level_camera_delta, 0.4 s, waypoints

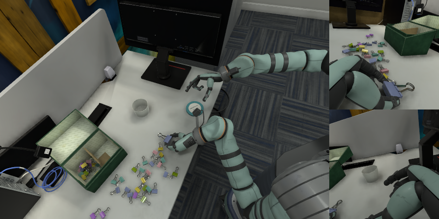R 65 572 449, -55 51 -66, -77 0 64, 47, tips 13 0 105, 13 82 105, 5 37 63. L -51 653 295, -64 61 47, 59 0 81, 14, tips 13 -20 105, 12 -57 106, 6 -36 60. Camera 676, -9 83 56, 99 11 0

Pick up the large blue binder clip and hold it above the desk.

R501497501500500500472t500521500i500480500m500499500 L511480514502527500486t500494499i501507499m500500495
